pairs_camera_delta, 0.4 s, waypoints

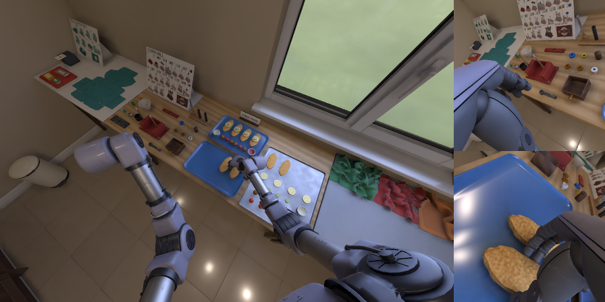R 54 118 951, 0 48 88, -84 -47 26, 48, tips 14 12 125, 23 75 125, 5 75 125, -12 42 59, -27 39 53. L -340 16 588, 0 48 88, 42 79 -44, 96, tips 15 12 123, 26 -105 124, 5 -106 125, -16 -106 122, -40 -102 103. Base. Camera 913, 0 -48 -88

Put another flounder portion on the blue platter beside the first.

R: position x=+1 y=-1 z=-2 rotation rx=-0.1 ry=+0.0 rz=+0.0 grip=+10 thumb thumb_x=+0 thumb_y=-6 thumb_z=+0 index index_x=+1 index_y=+7 index_z=+0 middle middle_x=+0 middle_y=+7 middle_z=+0 ring ring_x=+0 ring_y=-1 ring_z=+1 little little_x=+0 little_y=+0 little_z=+0 | L: position x=+0 y=+0 z=+0 | base forward=+0 left=+0 turn_left=+0.0
